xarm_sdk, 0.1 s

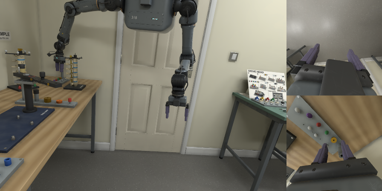R -44 -787 914, 3 -2 -100, -20 -98 2, 44. L 272 301 841, 0 11 -99, -5 -99 -11, 94. Base. Camera 1177 339 1213, -92 -25 -29, -29 95 11
right.set_servo_cartesian([-43.9, -786.9, 914.3, 179.0, -1.8, -11.4])
right.set_gripper_position(397)
left.set_servo_cartesian([271.7, 301.2, 841.4, -173.9, 0.1, -2.9])
left.set_gripper_position(850)
base.move(0.0, 0.0, 0.0)

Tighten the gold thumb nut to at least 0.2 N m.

right.set_servo_cartesian([-46.9, -785.6, 896.3, 180.1, -0.3, -8.9])
left.set_servo_cartesian([272.0, 301.2, 841.3, -173.9, 0.1, -2.9])
base.move(0.1, 0.0, 0.0)
